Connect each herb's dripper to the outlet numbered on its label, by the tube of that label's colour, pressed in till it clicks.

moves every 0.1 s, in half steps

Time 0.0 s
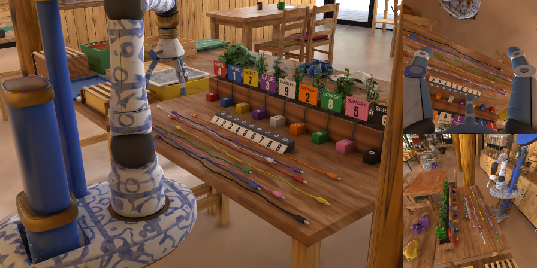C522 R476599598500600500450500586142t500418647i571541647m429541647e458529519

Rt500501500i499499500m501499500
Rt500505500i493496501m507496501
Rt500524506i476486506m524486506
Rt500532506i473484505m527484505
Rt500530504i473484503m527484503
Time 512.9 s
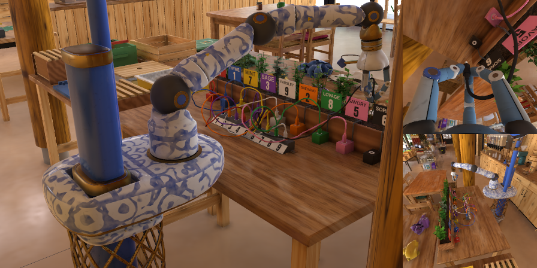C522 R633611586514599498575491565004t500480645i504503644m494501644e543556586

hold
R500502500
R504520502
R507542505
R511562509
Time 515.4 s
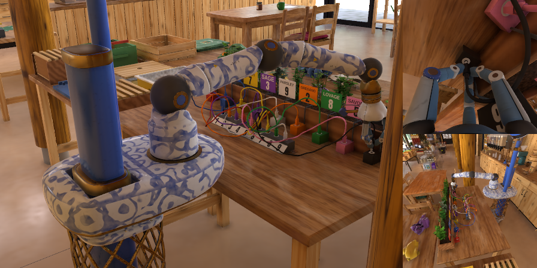C522 R640653593516599502575486565004t500480645i504503644m494501644e549577589

R502506499
R502508499
R502510499
R500510500
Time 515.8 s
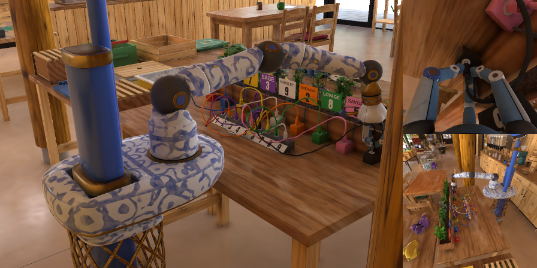C522 R640655592516599502575486565004t500480645i504503644m494501644e550578589

R499512498t500523487i473484475m528487476
Rt500526484i470482470m531485471
Rt500529482i467480466m534483467
Rt500531480i466480463m535483464
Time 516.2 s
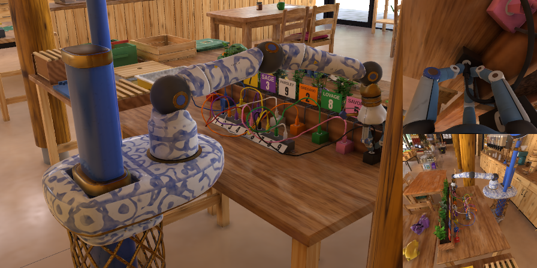C522 R640656592517599502575486565004t500481645i504503644m494500643e550578589

R498504501
hold
R500508500
R500514500
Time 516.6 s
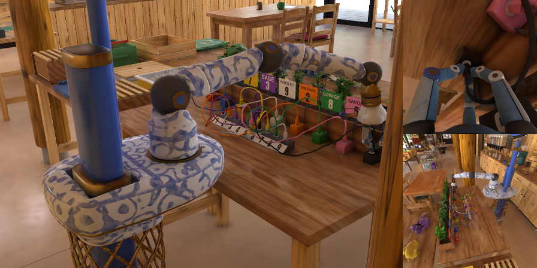C522 R640656592517599502575486565004t500481644i504503644m494500643e550578589

R498518501
R497520500
R497524500
R498528501
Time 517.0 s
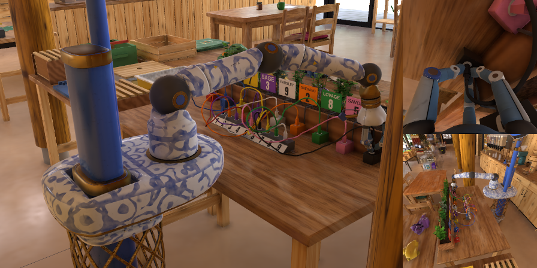C522 R640657592517599502575486565003t500481644i503504643m494500643e550578589

R498530501
R497530500
hold
Rt500527482i468478464
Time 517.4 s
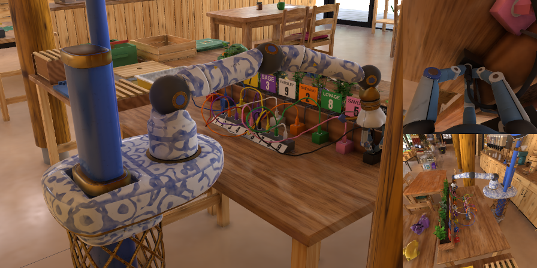C522 R640659592517599502575486565003t500484642i502506643m494501643e550579589

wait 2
R500514503
R500506503
R503498503
R503492503
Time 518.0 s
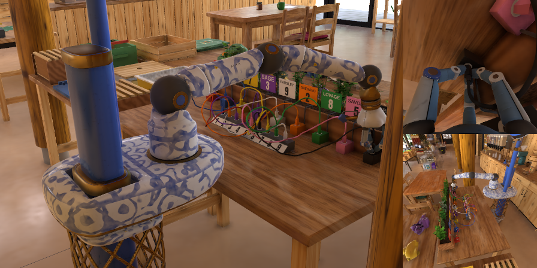C522 R640659592516599501575487565003t500483642i502506643m493501644e550579589

R503492503
R500492503
R500492503
hold
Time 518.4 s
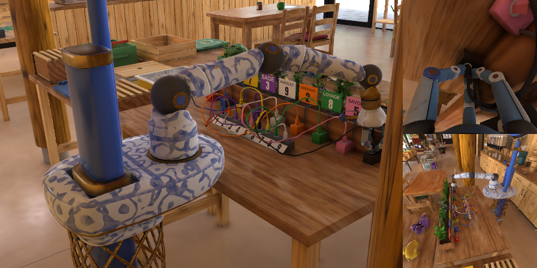C522 R640658592516599502575487565004t500483643i502506643m493500644e550579589

Rt500527484i469478465m535483465
R501492502500500500500t500515492i481485481m523490481
Rt500490501i512503500m492508499
Rt500472503i536517503m468522503
Rt500469503i541520503m464524503
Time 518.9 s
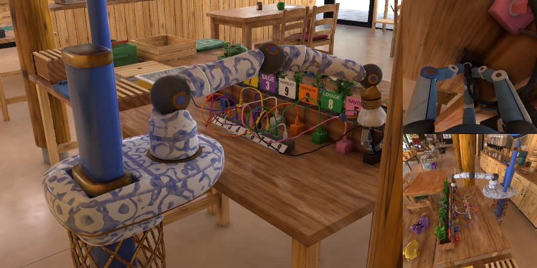C522 R640658592516599501575487565019t500473644i511508644m488502643e550579588

Rt500477502i540520501m462527502
Rt500492500i528514497m470523498
Rt500499500i519511496m477524496
Ri511509497m482523496
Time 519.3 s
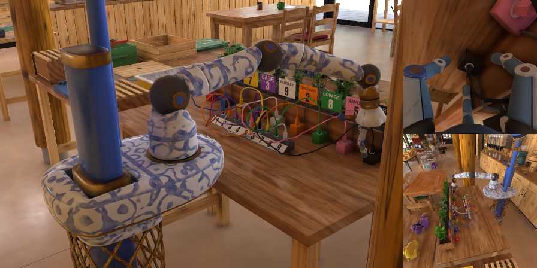C522 R639658591517599502576486563084t500452646i550524645m456515646e549577589

Ri506507499m486523496
R511494509i502506500m488523497
R507474508498496504500i500505501m489524497
R501450504495496507500i497505501
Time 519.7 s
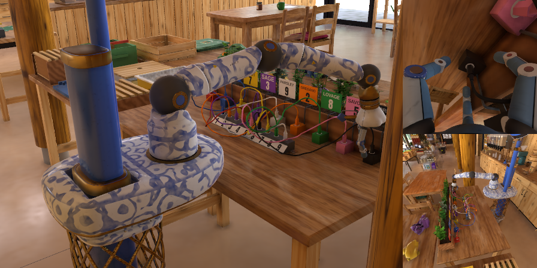C522 R638657591516599502577486563089t500452646i553526644m452518645e549577589

R492428497492494509500i495504502m492524498e496480495
R481414490489494512500i493503501m495523498
R468406485489496515500i493500501m499517499
R462398477491498513500i494498501m503506501
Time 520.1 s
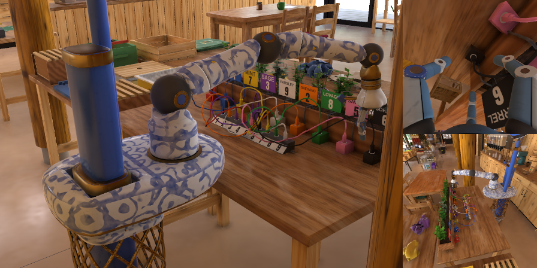C522 R635642590510599497576494564097t500452646i547530646m447538644e547570589

R459396474491500511500i495495501m509488503
R457398471494500508500i497495500m511484503
R447404464m509485502e458434513
R440414454498500504500e451432513
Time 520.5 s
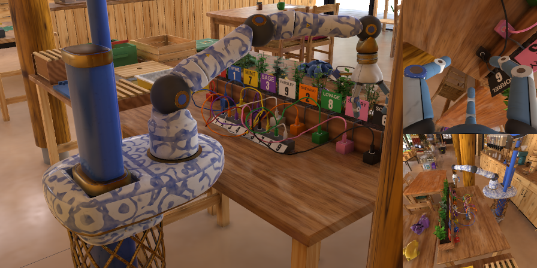C522 R625619583504600493577501564083t500452646i542525647m456528646e541556590

R438426453m502496500
R446440456
R456454464
R466466473
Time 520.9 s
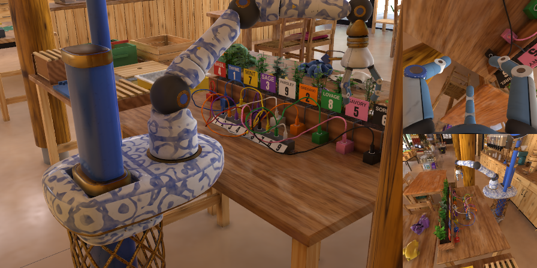C522 R614606574504600493577502564080t500452646i541524646m458524647e531543591

R481480484
hold
hold
hold
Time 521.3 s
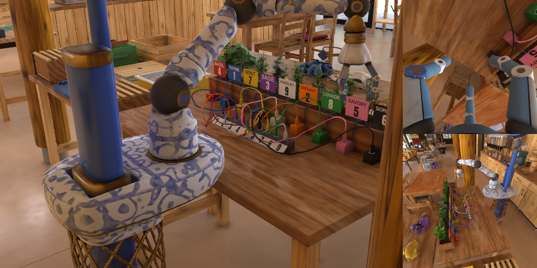C522 R611604572503600493577502564080t500452646i541524646m458524647e529541590

hold
hold
hold
hold
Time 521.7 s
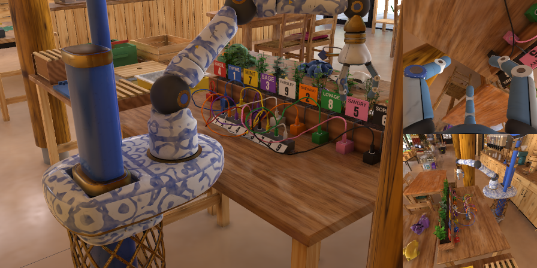C522 R611604572503600493577503564080t500452646i541524646m458524647e529541590

hold
hold
hold
hold
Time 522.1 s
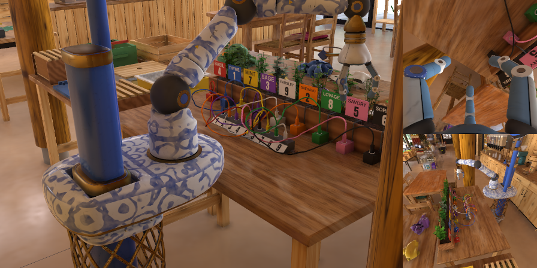C522 R611604572503600493577503564080t500452646i541524646m458524647e529541590

done
